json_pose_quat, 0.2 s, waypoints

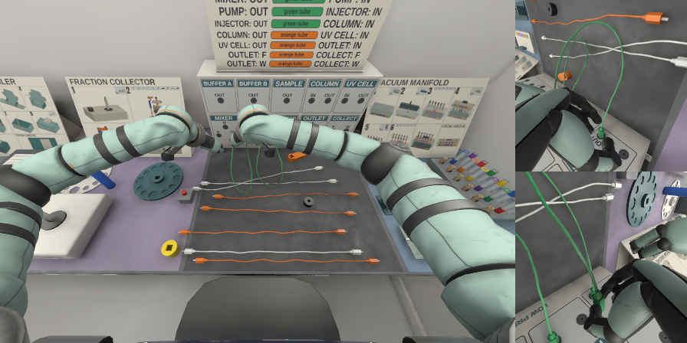R 585 38 993, 76 -30 -58, 4 91 -41, 4, tips 15 27 91, 15 49 91, 6 38 52. L 556 163 988, 71 31 -64, 1 90 44, 13, tips 14 -21 91, 14 -58 91, 5 -36 62. Base. Head 0 46. Camera 124 1 1391, 62 0 -78, 0 -100 0
{"right": {"position": [0.585, 0.038, 0.993], "rotation": [0.411, -0.071, 0.887, -0.201], "gripper": 0.004, "thumb": [0.015, 0.027, 0.091], "index": [0.015, 0.049, 0.091], "middle": [0.006, 0.038, 0.052]}, "left": {"position": [0.556, 0.163, 0.988], "rotation": [0.373, 0.090, 0.900, 0.207], "gripper": 0.013, "thumb": [0.014, -0.021, 0.091], "index": [0.014, -0.058, 0.091], "middle": [0.005, -0.036, 0.062]}, "base": [0.000, 0.000, 0.000], "head": [0.001, 0.802]}

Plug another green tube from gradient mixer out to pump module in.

{"right": {"position": [0.619, 0.043, 0.965], "rotation": [0.410, -0.071, 0.888, -0.198], "gripper": 0.000, "thumb": [0.016, 0.041, 0.083], "index": [0.018, 0.037, 0.084]}, "left": {"position": [0.555, 0.165, 0.989], "rotation": [0.374, 0.091, 0.897, 0.219], "thumb": [0.014, -0.021, 0.090], "middle": [0.005, -0.037, 0.062]}}
